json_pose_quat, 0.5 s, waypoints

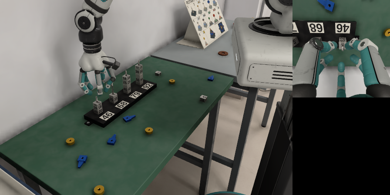R 606 -5 123, 1 0 -100, 97 26 1, 45, tips 0 -28 147, 26 -9 146, 17 25 147, -20 27 146, -27 -8 146. Base. Camera 240 763 599, 20 -83 -53, -97 -22 -2
{"arm": {"position": [0.606, -0.005, 0.123], "rotation": [0.004, 0.608, 0.794, 0.001], "gripper": 0.045, "thumb": [0.000, -0.028, 0.147], "index": [0.026, -0.009, 0.146], "middle": [0.017, 0.025, 0.147], "ring": [-0.020, 0.027, 0.146], "little": [-0.027, -0.008, 0.146]}, "base": [0.000, 0.000, 0.000]}

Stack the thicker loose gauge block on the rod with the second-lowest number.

{"arm": {"position": [0.529, -0.056, 0.169], "rotation": [0.000, 0.608, 0.794, 0.000], "gripper": 0.041, "thumb": [0.000, -0.029, 0.147], "index": [0.027, -0.009, 0.147], "middle": [0.017, 0.023, 0.147], "ring": [-0.018, 0.024, 0.147], "little": [-0.028, -0.009, 0.146]}}
